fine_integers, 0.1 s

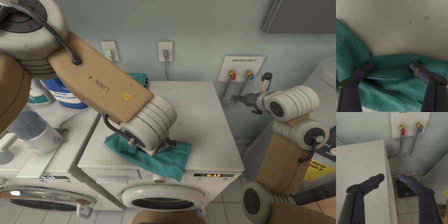R 529 -273 123, 78 -3 -63, -12 -99 -10, 30, tips 0 -24 146, 0 23 147. L 372 57 20, 43 2 -90, 5 -100 0, 74, tips 0 46 146, 0 -45 147. Base. Head 3 46. Camera 105 3 478, 69 4 -72, 5 -100 0
52939,-27297,12258,-27894,2331,-13388,3025,0,-2394,14616,0,2291,14663,37232,5671,2030,-30519,-774,-6971,7426,0,4571,14641,0,-4515,14654,0,0,0,513,7991

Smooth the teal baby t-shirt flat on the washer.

52932,-27307,12274,-27896,2327,-13394,3012,0,-2369,14602,0,2263,14655,37252,5596,3400,-30514,-787,-6981,7441,0,4619,14659,0,-4470,14661,10,-25,-1,511,7991
